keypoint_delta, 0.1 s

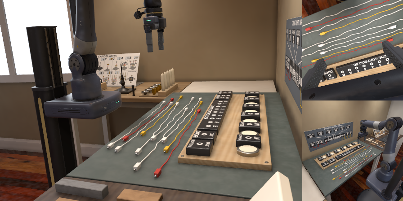R 15 53 1160, 0 100 0, 38 0 93, 110. Base. Camera 1187, -2 22 97, 100 7 0

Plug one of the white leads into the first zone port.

R499500500501500500501500500 B514512524
